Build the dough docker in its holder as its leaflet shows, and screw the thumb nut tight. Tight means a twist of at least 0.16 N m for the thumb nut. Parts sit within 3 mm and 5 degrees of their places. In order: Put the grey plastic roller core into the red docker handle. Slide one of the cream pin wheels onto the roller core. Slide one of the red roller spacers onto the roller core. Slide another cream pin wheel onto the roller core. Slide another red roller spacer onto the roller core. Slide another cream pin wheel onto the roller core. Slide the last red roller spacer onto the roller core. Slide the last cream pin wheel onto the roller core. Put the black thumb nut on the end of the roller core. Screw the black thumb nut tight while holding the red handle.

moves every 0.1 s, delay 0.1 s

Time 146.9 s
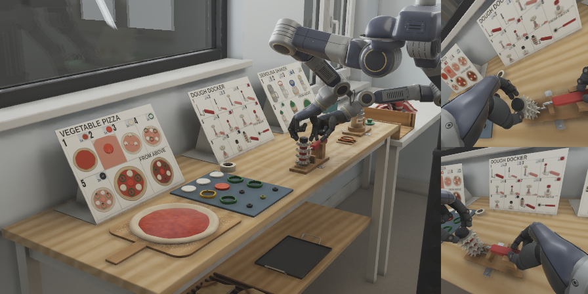C517 R596656767461574445418500558000t516538623i516559624m507545565r490542558l478541552e716612779 L575646738500600501598500478036t515479624i523427626m507428625r490460566l479460559e552551692

L502499501500448500500e510524517
L501500501500451500500
L501500500500470500500
L501500499500490500500
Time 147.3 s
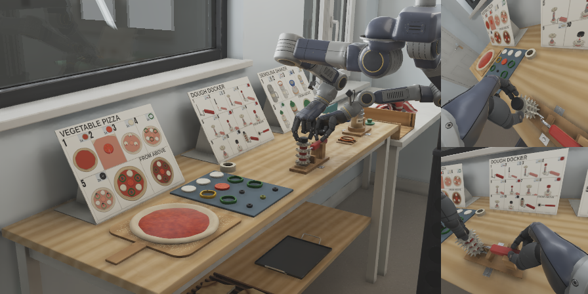C517 R596656767461574445418500558000t516538623i516559624m507545565r490542558l478541552e716613779 L576646738500600501584500554036t515479624i523427626m507428625r490460566l479460559e556562700

Le502497503
L500500499
hold
hold
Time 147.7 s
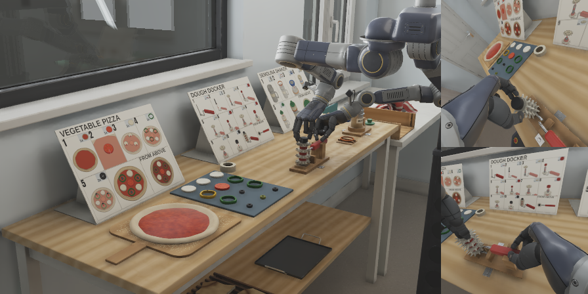C517 R596656767461574445418500558000t516538623i516559624m507545565r490542558l478541552e716613779 L576646738500600500579500561036t515479624i523427626m507428625r490460566l479460559e556562700

hold
L500500499
L499500499
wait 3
Lt500493500i500509500m500508500
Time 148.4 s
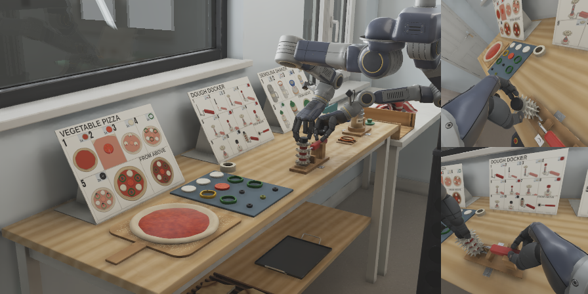C517 R596656767461574445418500558000t516538623i516559624m507545565r490542558l478541552e716613779 L576646738500600501579500561036t515479624i523427626m507428625r490460566l479460559e556562700

Lt500499500i500502500m500501500
Lt500492499i500505499m499504499r500500499l500500499
Lt501486497i499506498m499506498r500500497l500500497
Lt502479494i499510497m499511496
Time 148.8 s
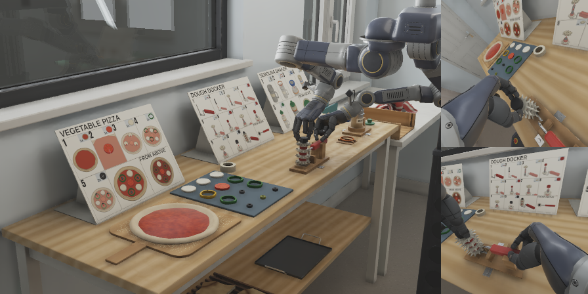C517 R596656767461574445418500558000t516538623i516559624m507545565r490542558l478541552e716613779 L576646738500600501579500561026t515473624i523433625m506431625r490460565l479460558e556562700

Lr500500497l501500498
L501499499500512500500i499509498m500510497r500500497l501499498
L501499499500534500500t501483495m500510497l501499498
L500499498500549500500r500500497l500500498e492478488
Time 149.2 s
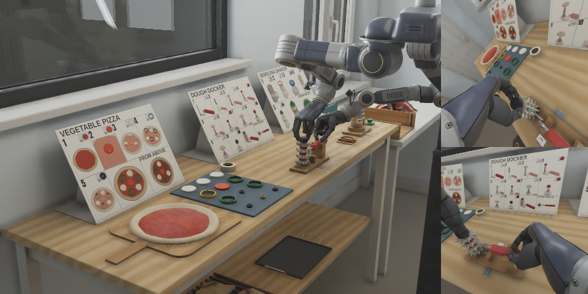C517 R596656767461574445418500558000t516538623i516559624m507545565r490542558l478541552e716613779 L576646738500600500587500549022t516470623i523434625m506433625r490460561l479460555e556562700

L500499498500554500500t500483495l500500498
L500500498500554500500r500499497l500500498e488473477
L501500499500554500500
L500499499500554500500l500499498
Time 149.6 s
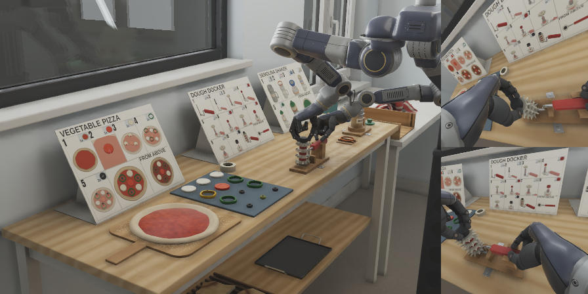C517 R596656767461574445418500558000t516538623i516559624m507545565r490542558l478541552e716612779 L576646738500600500595500470022t516471624i523435625m506434625r490459558l479460553e552552693

L500499499501554499500
L500499499501554500500t499482494r500499499e492475460
L500499499501554500500
L500499500500554500500
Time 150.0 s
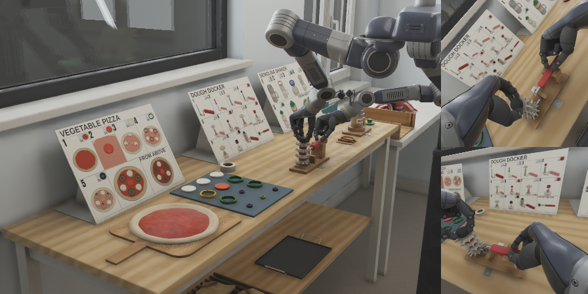C517 R596656767461574446418500558000t516538623i516559624m507545565r490542558l478541552e716613779 L576646738500600500532500405022t515471624i523435625m506433625r490458557l478459551e547539673

L499499500500554500500r499499499
L499499501500554500500
L499499501500554499500e501499505
L500499501500554499500e495515504
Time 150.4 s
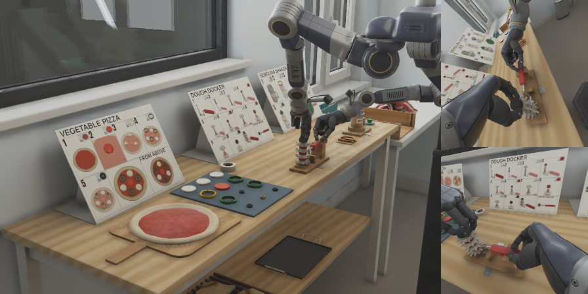C517 R596656767461574446418500558000t516538623i516559624m507545565r490542558l478541552e716613779 L576646738499600500461500408022t515472624i523436625m506434625r490458556l478459551e548534671

L501499501500554499500e491530504
L500499502500554500500e490542507
L499500502500554500500
L499500502500553500500
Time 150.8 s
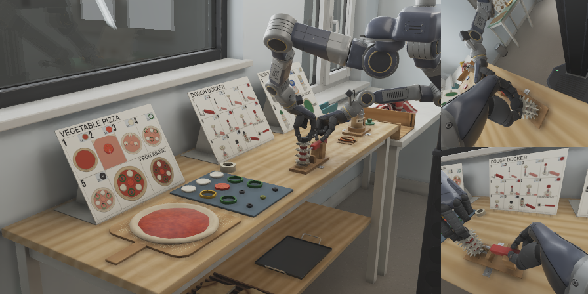C517 R596656767461575446418500558000t516538623i516559624m507545565r490542558l478541552e716612779 L575647737500600500403500477022t515472624i523435625m506434625r490458556l478459551e545548675

L501499503500553500500
L501499503500549500500e513520538
L502499503500541500500
L502500502500536501500
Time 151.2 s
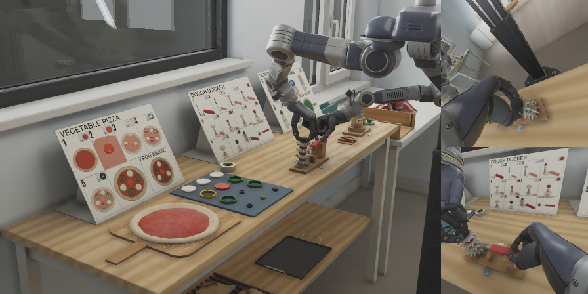C517 R596656767461574445418500558000t516538623i516559624m507545565r490542558l478541552e716612779 L575647738500600500412500548021t519471623i523435625m505434625r490458556l478459551e550555690

L502499502500535501500t495483494r500499500
L502499501500534500500
L502500501500534500500t491483494
L502500501500534500500
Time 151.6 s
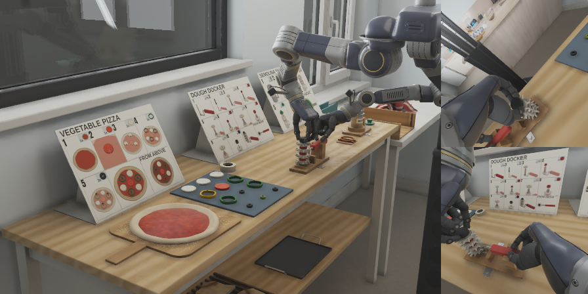C517 R596656767461574445418500558000t516538623i516559624m507545565r490542558l478541552e716612779 L575647738500600501442499582020t521470623i523434625m505435624r490457556l478459551e554555698

L501499499500535501500t490483494i499510497m501506497
L501499499500527501500
L501499500500513500500t488484494m501506498
hold
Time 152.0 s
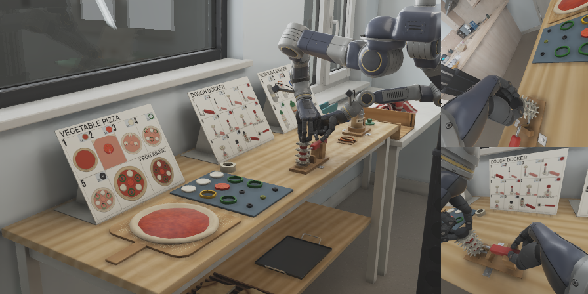C517 R596656767461574446418500558000t516538623i516559624m507545565r490542558l478541552e716612779 L575647738499600500482500598020t520470623i523435625m505434624r490457556l478459551e560554704

hold
Lt492488497i500506499m501506498
Rt500499500i500499500m500499502r500500502l501500501 Lt497496499i500502499m500502499
Rt499492501i499506501m499501504r500500504l501498503 Lt500501500i500499500m500499500
Rt499487501i499510501m499500505r501497505l501498506 Lt500502500i499498500m500498500
Rt499487501i499511501r500498506 Lt499503500i499497500m500497500
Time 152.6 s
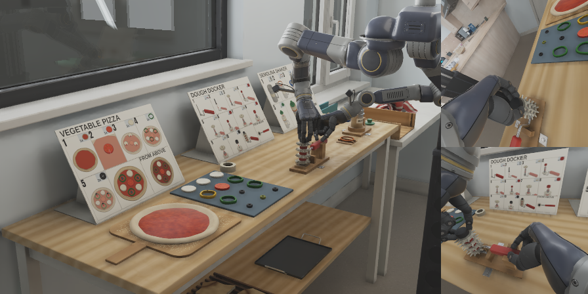C517 R596656767461574446418500558004t516534623i516560624m506545568r490542560l479540555e716612779 L575647738500600500483500599023t521471623i524433625m505432625r490457556l478459551e560554705

Rt499491501i499508501m500500503r500499505 Lt499504500i500496500m500496500
Rt499494501i499506501m500500502r500500502l500500502 Lt497512501i500489500m500489500r500502503l500500503
Rt499499501m500500502r500501501 Lt496512501i500488500m501491500r500501503l500501503
Rt500501500m500500502 Lt496509500i500493500r500502506l501502506
